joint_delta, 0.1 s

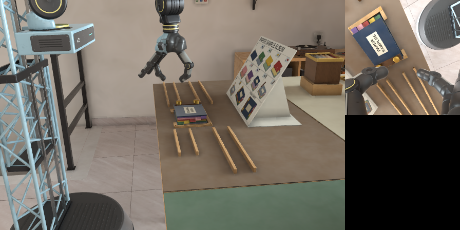R joints -25 37 -36 133 55 26 149, 523 -53 142, 0 0 -100, -90 44 0, 60, tips 0 -42 167, 30 124 158, 0 41 169, -30 125 157. Torso joints 666. Camera 526 -1330 448, -1 94 -34, 100 -1 -3

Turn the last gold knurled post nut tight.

R474483469507470517527501t500499500i500501499m500500500r500500500
